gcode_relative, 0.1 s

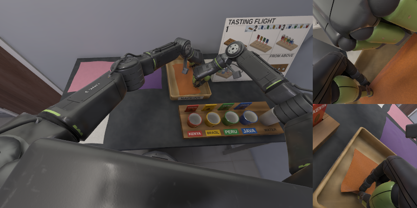R 531 -137 27, 0 0 -100, -21 98 0, 0, tips 15 41 122, 17 54 124, 7 45 63, -10 43 56, -22 42 51. L 678 -101 28, 44 10 -89, -21 98 0, 0, tips 15 -41 126, 16 -55 126, 7 -45 63, -10 -43 56, -22 -42 51. Base. Head 10 60. Camera 91 10 538, 49 9 -87, 17 -98 0

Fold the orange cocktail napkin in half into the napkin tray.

T1 M100 (thumb) -1.4 -13.0 4.0
T1 M100 (index) -2.3 12.1 4.5
T1 M100 (middle) 0.0 0.3 1.3
T1 M100 (ring) 0.0 -1.0 1.3
T1 M100 (little) -0.4 -0.3 1.7
T2 M100 (thumb) -0.9 10.1 1.0
T2 M100 (index) -1.6 -9.1 1.4
T2 M100 (middle) 0.0 0.2 2.8
T2 M100 (ring) 0.1 0.1 1.6
T2 M100 (little) 0.0 0.3 3.5
